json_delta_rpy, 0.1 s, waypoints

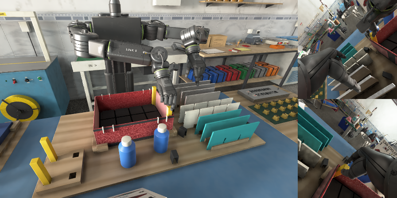R 597 135 151, 8 4 -100, 100 0 8, 5, tips 13 27 104, 13 53 105, 6 38 52, -9 36 47, -17 32 45. L 494 284 208, 0 0 -100, -100 0 0, 61, tips 13 11 103, 13 -89 104, 5 -37 62, -8 -34 56, -18 -33 50. Base. Camera 1034 -86 482, -82 25 -52, 28 96 1

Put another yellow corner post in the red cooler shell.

{"right": {"position": {"x": 1.0, "y": 1.9, "z": -6.8}, "rotation": {"roll": 0.1, "pitch": -0.1, "yaw": 0.0}, "grip": 0.00, "thumb": {"thumb_x": 1.5, "thumb_y": 12.8, "thumb_z": -4.0}, "index": {"index_x": 1.6, "index_y": -11.9, "index_z": -3.8}, "middle": {"middle_x": 0.0, "middle_y": 0.0, "middle_z": -0.1}, "ring": {"ring_x": 0.6, "ring_y": -1.5, "ring_z": -0.2}, "little": {"little_x": 0.4, "little_y": 0.3, "little_z": 0.0}}, "left": {"position": {"x": 0.3, "y": -0.4, "z": 0.3}, "rotation": {"roll": 0.1, "pitch": -0.1, "yaw": 0.0}, "grip": 0.75, "thumb": {"thumb_x": -0.1, "thumb_y": -0.2, "thumb_z": 0.1}, "index": {"index_x": 0.4, "index_y": -0.1, "index_z": 0.4}, "middle": {"middle_x": -0.2, "middle_y": 0.5, "middle_z": 0.7}, "ring": {"ring_x": 0.0, "ring_y": -0.2, "ring_z": -0.1}, "little": {"little_x": 0.2, "little_y": 0.0, "little_z": 0.0}}, "base": {"forward": 0.6, "left": 0.1, "turn_left": -0.1}}
